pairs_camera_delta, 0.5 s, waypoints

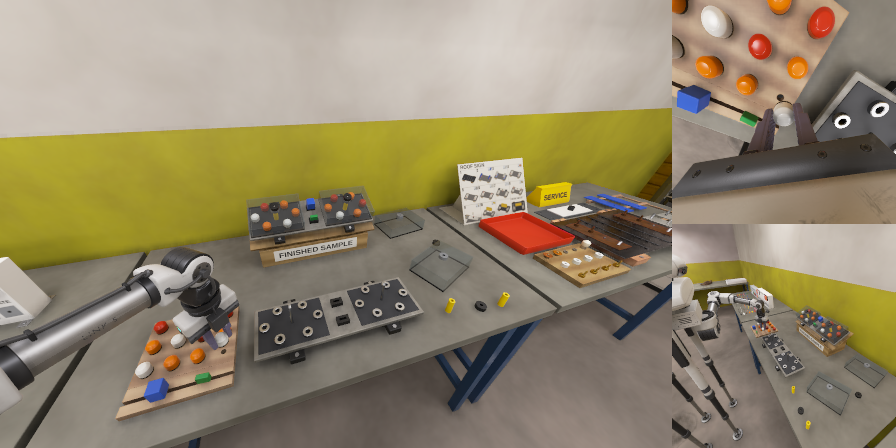R -273 269 530, -1 85 53, 55 -44 71, 26. Base. Camera 582, 0 -85 -53

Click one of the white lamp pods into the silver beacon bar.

position x=+101 y=-64 z=-11 rotation rx=-0.1 ry=+0.1 rz=+0.0 grip=-10 | base forward=+0 left=+0 turn_left=+0.0
